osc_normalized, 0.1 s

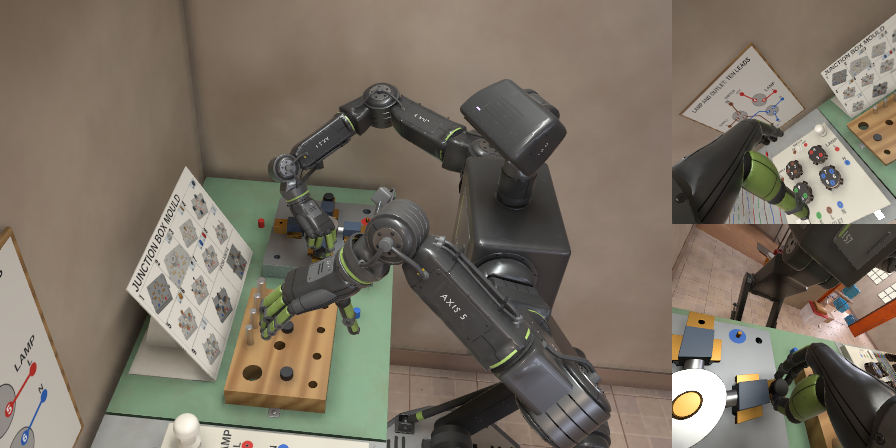R 406 -199 91, 0 2 -100, -81 58 1, 19, tips 15 29 124, 25 63 126, 5 63 125, -10 43 56, -22 42 51. L 352 390 471, 0 0 -100, -100 0 0, 96, tips 15 12 123, 21 -106 124, 4 -106 125, -13 -107 122, -28 -104 102. Base. Camera 278 1019 1173, 6 -77 -63, -99 -10 3

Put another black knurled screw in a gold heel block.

[-0.005, 0.003, 0.007, 0.000, 0.000, 0.000, 0.90, -0.001, -0.029, 0.014, 0.007, 0.012, 0.007, -0.005, 0.015, 0.003, 0.000, 0.000, 0.000, 0.000, 0.000, 0.000, 0.000, 0.000, 0.000, 0.000, 0.000, 0.000, -1.00, 0.000, 0.000, 0.000, 0.000, 0.000, 0.000, 0.000, 0.000, 0.000, 0.000, 0.000, 0.000, 0.000, 0.000, 0.000, 0.000, 0.000, 0.000]
